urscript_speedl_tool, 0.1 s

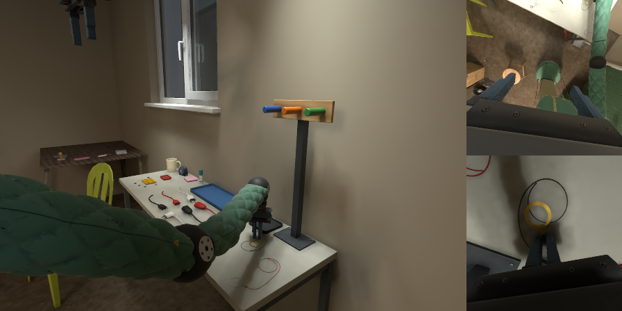R 100 558 932, 0 100 0, -97 0 25, 10. L -413 -154 753, 0 100 0, 72 0 -70, 110. Camera 570, 0 23 97, 100 0 0

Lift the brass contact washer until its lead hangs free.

speedl(in_tool([0.000, 0.000, 0.000, 0.00, 0.00, 0.00]), a=5) # right
rq_move(255) # right
speedl(in_tool([0.005, -0.003, 0.002, 0.00, 0.00, 0.00]), a=5) # left
rq_move(0) # left
